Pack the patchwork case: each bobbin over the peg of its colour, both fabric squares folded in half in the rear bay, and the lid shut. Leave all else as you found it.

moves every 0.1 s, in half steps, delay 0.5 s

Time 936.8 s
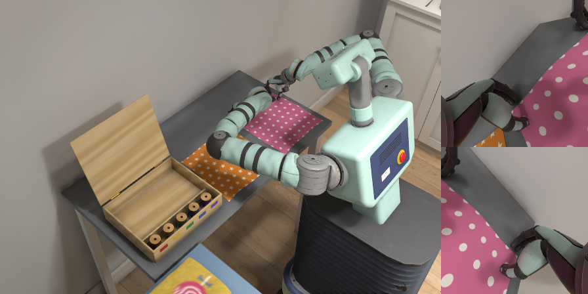C546 R549828641499600500426499567036t513515604i517564605m503565605e636768649 L514828603500600501574500433036t512485604i518436605m503436605e497778521

Rt503531489i500484493m501492496 Lt504466487i499517492m501508495
Rt504535487i499482492m500490496 Lt504466486i499517492m500510496
Rt503524490i499488495 Lt503479490i500511495
Rm500493498 Lt503480491
Rt502520491i501489496 Li501512495
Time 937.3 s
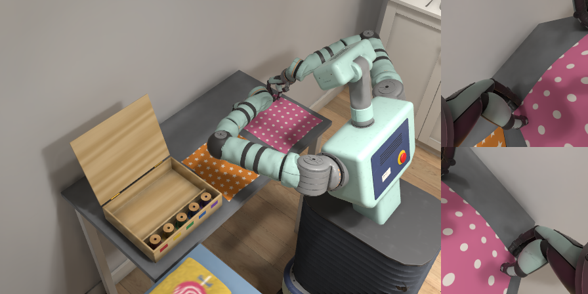C546 R549828641500600500426500567023t512517605i517553605m503553605e636768649 L515828603500600500574500433020t512482605i518449606m503449606e497778521

Ri501488495m501492498 Lm500504499
Rt502521490i500487494m501492497 Lt502482492i499512495
Rt502518492i498488495m500494498 Lt503485494i501511496m500503500
R501502497t501516494i496491497m500495499 Lt503487495i502509497m501501500
Rt500512496i496493498m500496500 L498502497t503490497i502508498m501501501
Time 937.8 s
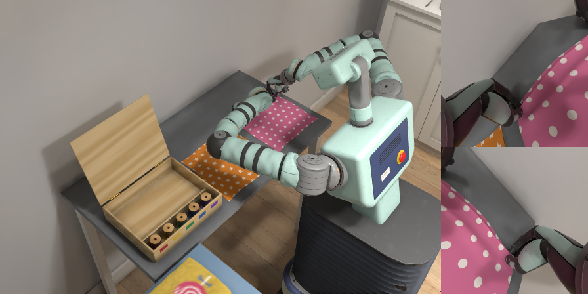C546 R549828642499600500426499567001t514533602i516545602m503549603e636768649 L514828603499600500574501433000t513466602i518455603m503455602e497778521

R502498499t501511496 L501498497i501507498
R503492501t502511496 L501492497t501491497
R503484501i500493498 L501484497i500507498
R501472497t502510497 L502472496
R501454495 L504454495
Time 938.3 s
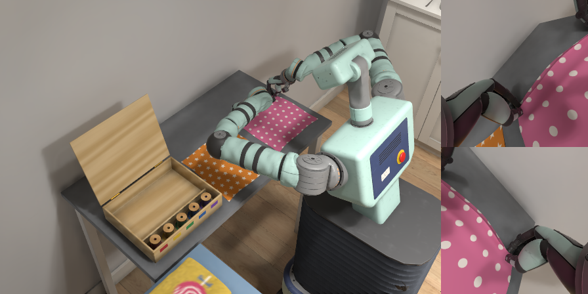C546 R549828642499600501426499567000t513534602i518544603m504546603e636768649 L514828603499600501574501433000t512466602i516455603m503456603e497778521

R504438495 L504440495
R502434496m500496499 L502434496
R502438496 L502438496
R501452497 L501454497
R501470497 L501468497
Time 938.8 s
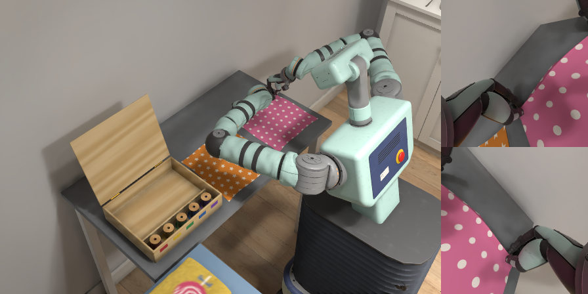C546 R549824642499600501426499567000t512533603i518544604m504545604e638765649 L514824603499600500574501433000t513467603i517455604m504456604e496774521

R501484497 L501482497t501491497
hold
hold
hold
hold
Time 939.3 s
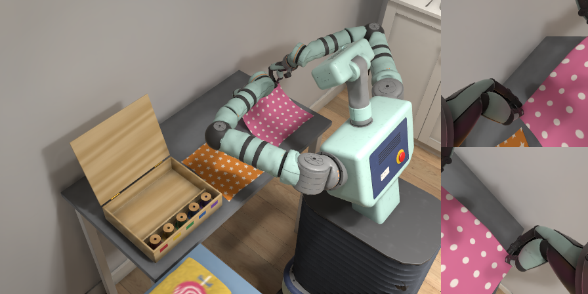C546 R550810641499600501426499567000t513533603i518544604m504545605e639759648 L515810603499600500574501433000t513467603i517455604m504456604e496766521

hold
R501488497 L501490497
R502478496 L502478496
R505460493 L505460493
R507444492 L507444492
R508426491 L508426491
R510414490 L510414490
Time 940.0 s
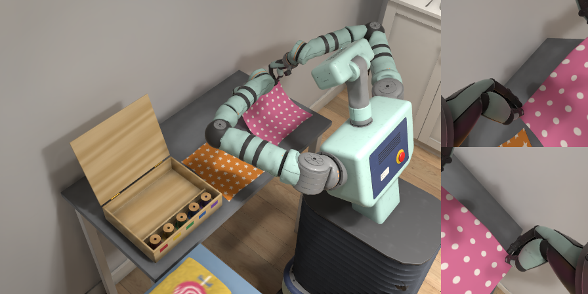C546 R550808641499600501426499567000t513533603i518544604m504545605e639758648 L515808603499600500574501433000t513467603i517455604m504456604e496764521

R509406488e502458487 L512408489
R509406488 L512408489
R509406488 L509406488
R509406488 L506406487
R501412481500502500500 L498412485502502499500
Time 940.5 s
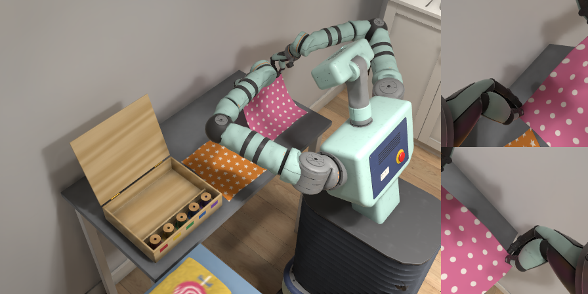C546 R551796640499600501426499567000t513533603i518544604m504545605e641753647 L516796602499600500574501433000t513467603i517455604m504456604e497757520

R487422473503506501500 L485422478503506501500
R464440458504510502500 L457440469504510502500
R446456446505514504500 L431456464505512504500
R440462440507514505500 L420462461506514506500
R442460439507514505500 L423462461506514506500t501491497
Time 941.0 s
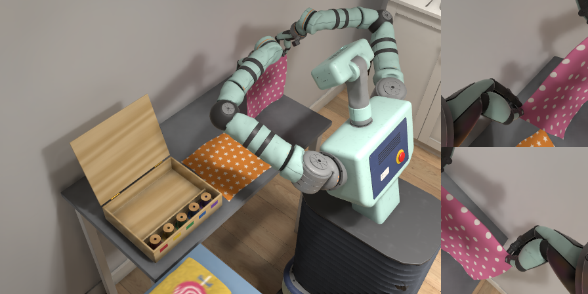C546 R554770638499600501426499567000t513533603i518544604m504545605e642742644 L519770599499600500574501433000t513467603i517455604m504456604e501741518

R446458439507514505500 L428460463506514506500
R450460441506514506500 L432460463506514506500
R455466450506512506500 L442466467506512506500m500502499
R464474461506510506500 L452474472505510504500
R477482472505508504500 L467480482504508502500i500508497
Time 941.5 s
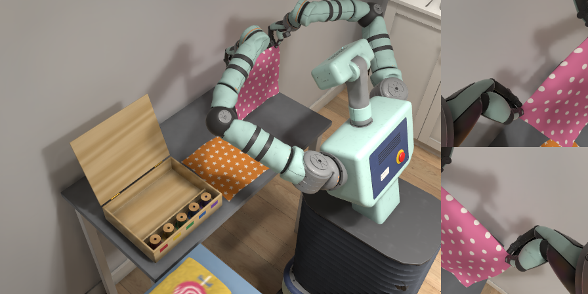C546 R541754625496600505434494575000t513533603i518544604m504545605e623728634 L503754590496600505566506425000t513467603i517455604m504456604e496741504

R488486484 L483486491
R499492494 L495492496
L504496500501500502500t501491496
L504496500
hold
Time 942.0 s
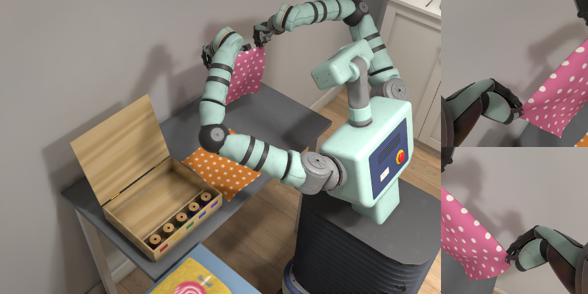C546 R528745611493599511444487582000t513533603i518544604m504545605e609719621 L486745582493599511556513418000t513466603i517455605m504456604e493744495

hold
hold
R503498501 L505498501
R504498502 L506498503
L505496501
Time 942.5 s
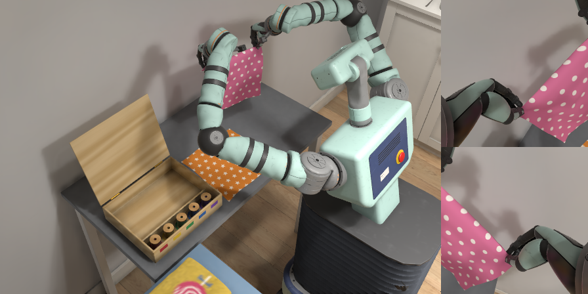C546 R527744610493599512445486582000t513533603i518544604m504545605e609719620 L484744581492599512555514418000t514466603i518455605m504457603e493744495

hold
hold
hold
hold
hold
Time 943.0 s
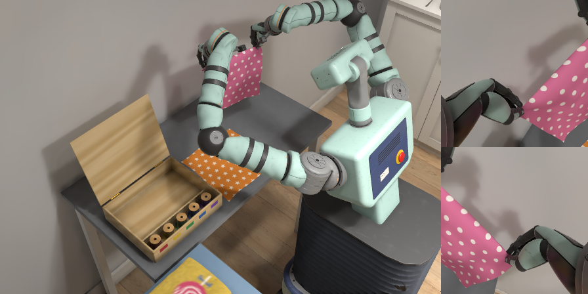C546 R527744610493599512445486582000t513533603i518544604m504545605e609719620 L484744581492599512555514418000t514466603i518455605m504457603e493744495

hold
hold
hold
hold
hold
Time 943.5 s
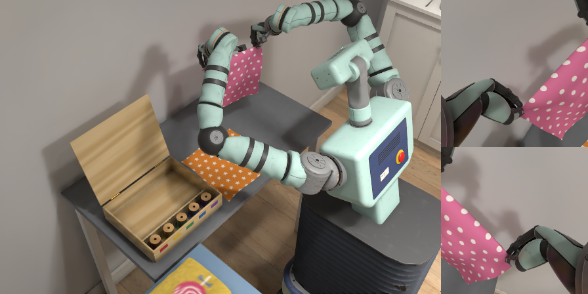C546 R527744610493599512445486582000t513533603i518544604m504545605e609719620 L484744581492599512555514418000t514466603i518455605m504457603e493744495

hold
B500501501
B501509506
B503521514
B505534524
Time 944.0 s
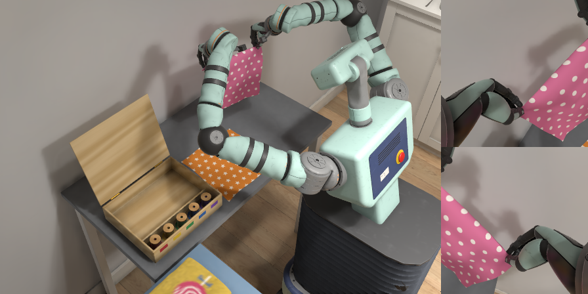C546 R527744610493599512445486582000t513533603i518544604m504545605e609719620 L484744581492599512555514418000t514466603i518455605m504457603e493744495

B506546532
B507554537
B507558540
B507558541
B507554538
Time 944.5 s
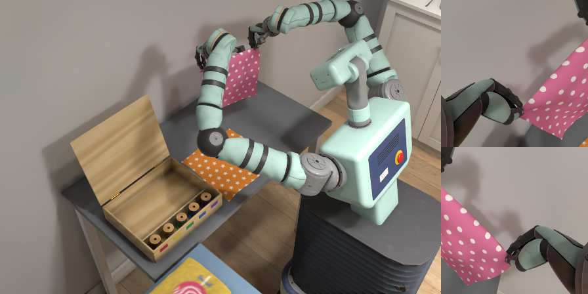C546 R523744607492599511443486581000t513533603i518544604m504545605e603719617 L481744577491599511557514419000t514466603i518455605m504457603e490744489

B506546532
B505536525
B503523517
B501510507
hold
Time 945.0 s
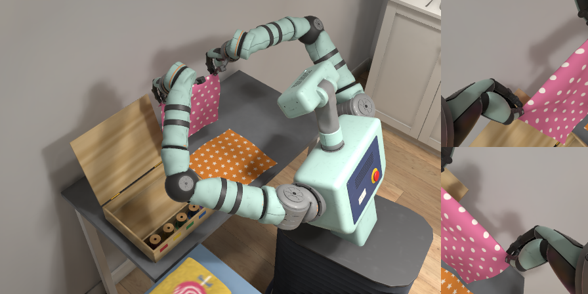C546 R484744564491599510431486571000t513533603i518544604m504545605e560719587 L447744528490599510569514429000t514466603i518455605m504457603e470744441

hold
hold
hold
hold
R503496498
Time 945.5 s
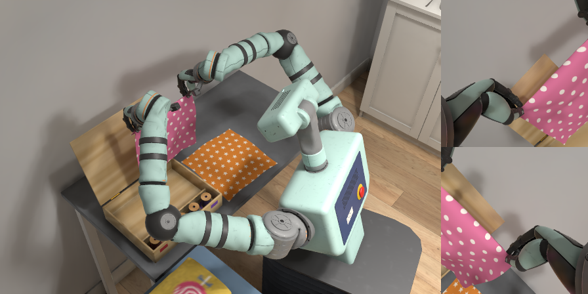C546 R470744545490599510426486566000t513533603i518544604m504545605e548719576 L435744506490599510574514434000t514466603i518455605m504457603e466744426

hold
hold
hold
hold
hold
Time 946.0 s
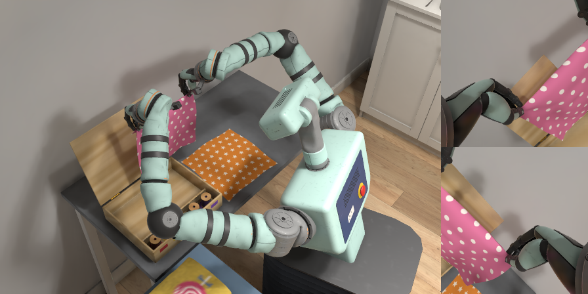C546 R470744546490599510426486566000t513533603i518544604m504545605e547719576 L436744507490599510574514434000t514466603i518455605m504457603e466744426

hold
hold
hold
hold
hold
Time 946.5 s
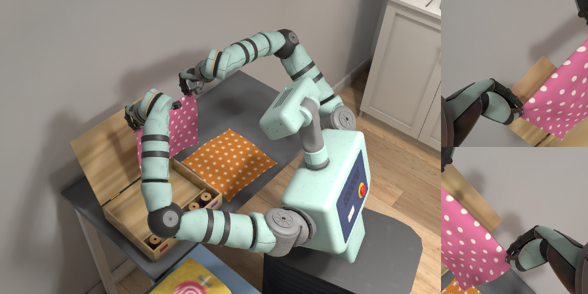C546 R471744546490599510426486566000t513533603i518544604m504545605e548719576 L436744508490599510574514434000t514466603i518455605m504457603e466744426

hold
hold
hold
hold
hold
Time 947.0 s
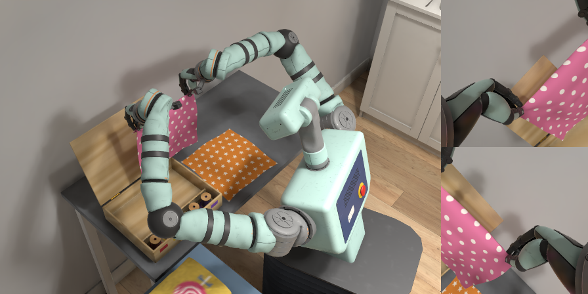C546 R471744546490599510426486566000t513533603i518544604m504545605e548719576 L436744508490599510574514434000t514466603i518455605m504457603e466744426

hold
R498498497 L498498497
R492502491 L492502491
R482508480 L482506480
R472512472 L471512470
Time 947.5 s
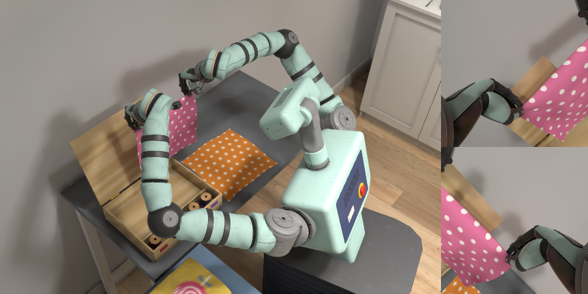C546 R471744546490599510426486566000t513533603i518544604m504545605e548719576 L436744508490599510574514434000t514466603i518455605m504457603e466744426

R460516463 L460516463
R451518454499498503500 L451518454498498501500
R449512451 L449512451
R452506452499498503500 L450506453
R461510460 L461510460
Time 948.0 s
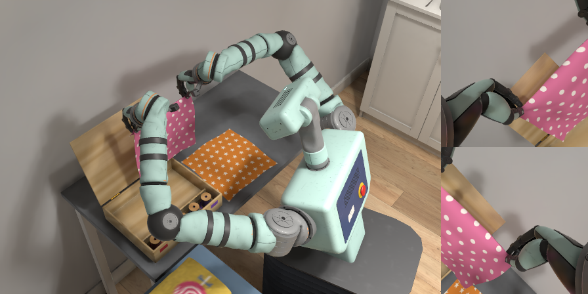C546 R468746543490599509426486566000t513533603i518544604m504545605e543720572 L433746505490599510574514434000t514466603i518455605m504457603e466747423

R472518472501500502500 L472516472
R486518487501502502500 L486516487
R495512496 L496510498500502500500
L503504501
R504498500 L504498500
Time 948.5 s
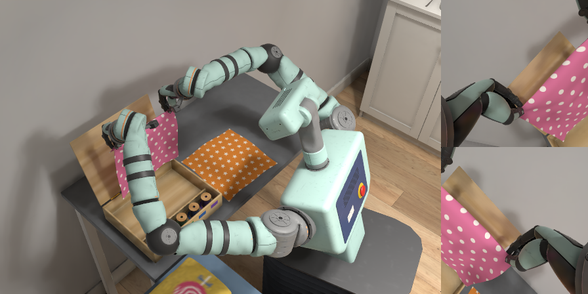C546 R454750530490599509426487566000t513533603i518544604m504545605e532724558 L419750492490599509574514434000t514466603i518455605m504457603e466752416

hold
hold
hold
hold
hold
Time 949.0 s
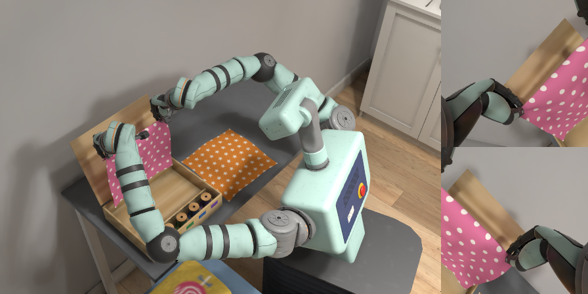C546 R450754527490599510426486566000t513533603i518544604m504545605e530726555 L415754489490599509573514433000t514466603i518455605m504457603e466754414

hold
hold
hold
R504508502 L503506501
R504520502 L503518501
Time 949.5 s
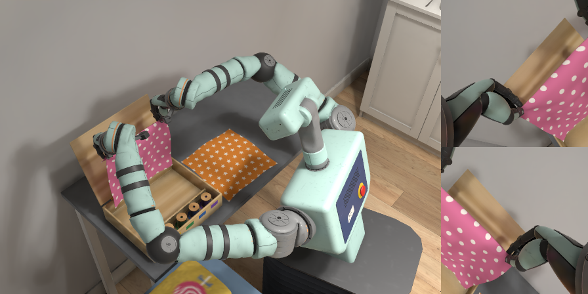C546 R450754527489599510426486566000t513533603i518544604m504545605e530726555 L415754489490599509573514434000t514466603i518455605m504457603e465754414

R503536501499500498500 L503536501
R503550501 L503550501
R503558501 L503558501
R506562499 L504560500
R515558494 L512560493
R522558485499500498500 L522558485
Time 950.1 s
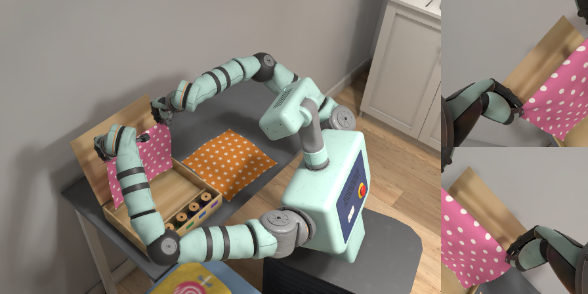C546 R450759527490599509426486566000t513533603i518544604m504545605e529728557 L415759489490599509573514434000t514466603i518455605m504457603e465756412

R533554474 L533554474499500498500
R544554463496500498500 L542552464498500497500
R547552461495500496500 L546552460497500495500
R547552461 L547552461497500495500
R545552462498500497500 L545552462497500495500
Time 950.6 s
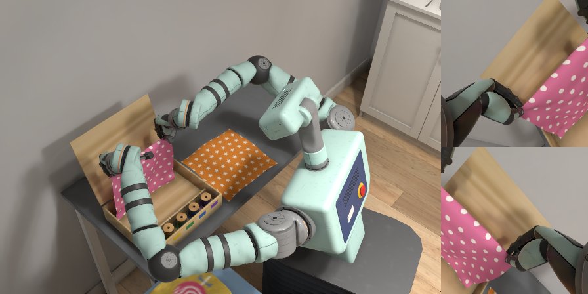C546 R451775526490599509426486566000t513533603i518544604m504545605e527732560 L417775488490599509574514434000t514466603i518455605m504457603e466763407

R545552462497500495500 L544552461495500496500
R542548464495502496500e485518481 L542548464
R538540469e486518483 L538542469498500497500
R528530477499500498500 L528528477
R518518487 L520516486
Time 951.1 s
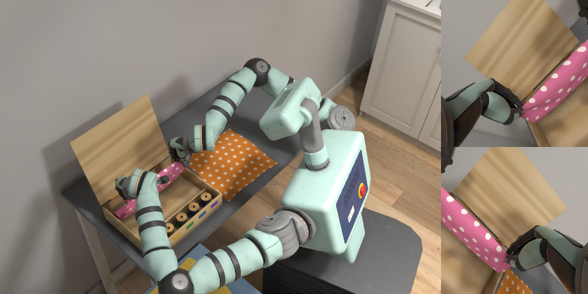C546 R464792515492599507426490566000t513533603i518544604m504545605e526734558 L429793477493599507574510434000t514466603i518455605m504457603e476765389

R510506494499500498500 L510506494499500498500
hold
hold
hold
hold
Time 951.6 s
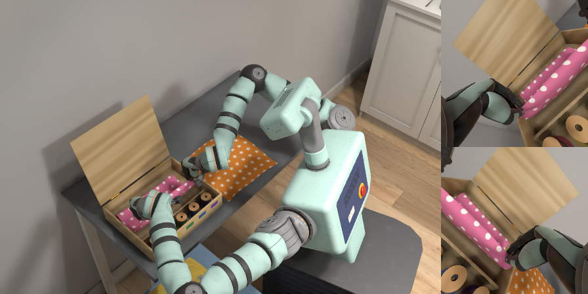C546 R472803508494600505426492567000t513533603i518544604m504545605e523736554 L437803469494600506574508434000t514466603i518455605m504457603e483762382

hold
hold
hold
L500496500
hold
L503496501
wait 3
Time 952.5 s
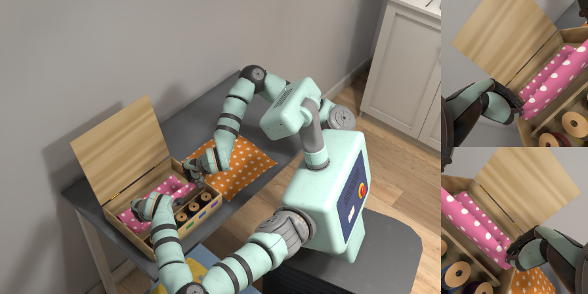C546 R473803507495600505426493567000t513533603i518544604m504545605e523736553 L438804469495600505574507434000t514466603i518455605m504457603e484761381

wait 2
R493500508 L493500508
R481504520502500503500 L481504520501500502500
R464510537503500505500 L465508536503500505500
R452516548506500506500 L453514547504500507500
R448524550506498506500 L450522549504500507500
R452530546503498505500 L451530547504500507500
R459536542 L458536543
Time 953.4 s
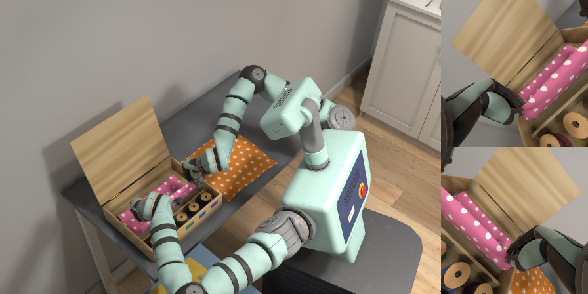C546 R471804508495600505426493567000t513533603i518544604m504545605e523738554 L436804470495600506574508434000t514466603i518455605m504457603e481764383

R465542536502500503500 L465542536502500503500
R471544530 L471544530
R477542525 L477540525
R489534513 L487532514
R499524503 L499524503
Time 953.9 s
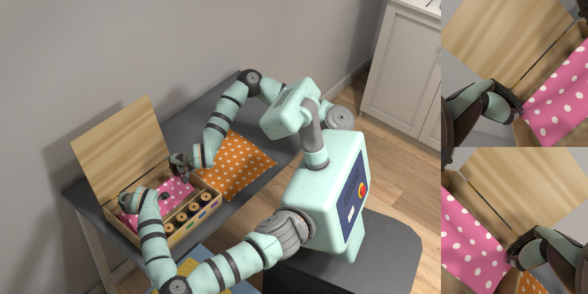C546 R459810520491599509426488566000t513533603i518544604m504545605e521746559 L424810481491599508574512434000t514466603i518455605m504457603e473774393

R504512500 L503512498
R504502500
hold
hold
hold
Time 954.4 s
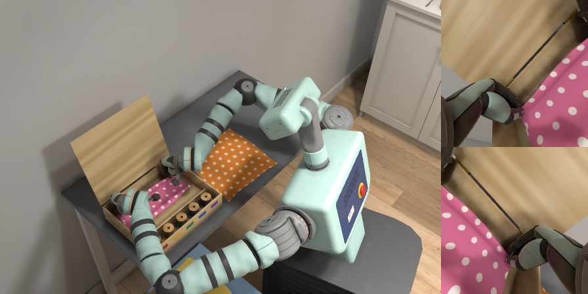C546 R451823527490599509426486566000t513533603i518544604m504545605e519757561 L416823489490599509573514434000t514466603i518455605m504457603e469785401

R503494501t501508497i499495498m500499499 L503494501t500493498i499505498m500499500
Rt501497500i500506501m500507501 L503492501t499503500i500495500m499491501
R503492501t500485501i500517501m500515501 L503490501t499515502i500484501m500487502
R503488501t500481501i500517501m500518501 L503488501t499520502i500482501m500484502
R503480501t500483501i500516500m500516500 L501480502i500484500m500485501
R502468503m499513499 L501468502i500492500m500485500
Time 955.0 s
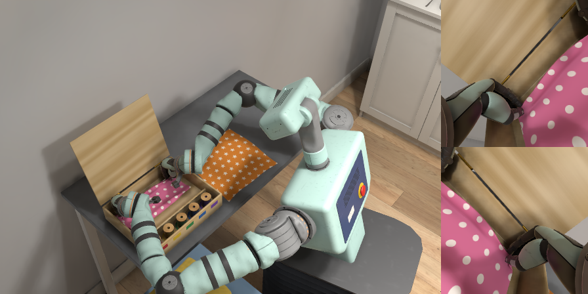C546 R451824527490599509426486566000t513533603i518544604m504545605e518757561 L416824489490599509574514434000t514466603i518455605m504456603e469785401

R502446503m499510499 L503446501m500487500
R507428505t500499500 L507426505m500490500
R530432520499500498500m500504500 L528432521499502498500m500495500
R551450537496502498500m500498501 L552450539m500503500
R568470553m500496501 L567470556496502498500m500505500
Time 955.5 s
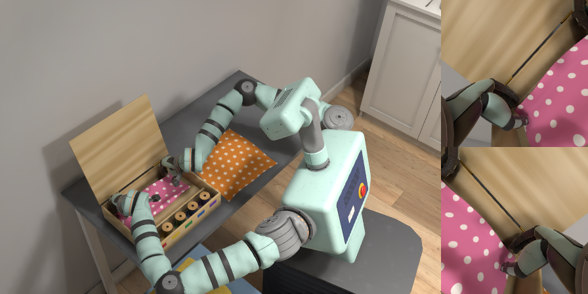C546 R451820527490599510426486566035t513515604i518563605m504562605e519755562 L416820488489599509574514434035t512485605i518436605m504439605e469783401

R577486562498502497500 L574486564
R579494565497504495500 L576492567498502497500m500503500
R577496566497504495500 L577494569497502495500
R577496569497504495500 L575494570496504498500
R578496571497504495500 L573494571496504498500
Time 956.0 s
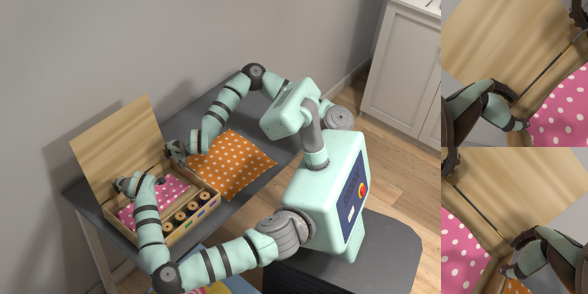C546 R460805534490599508427487567039t513514604i518565605m503567605e527744572 L425806496491599508573512433040t512486605i518435605m504433605e466777406

R575498570497504495500 L571494572498504497500
R571498572497504495500 L568496574498504497500
R568500574 L566500575498504497500
R568506574498504497500 L565504578498502497500
R564516576497504495500 L561512578498502497500
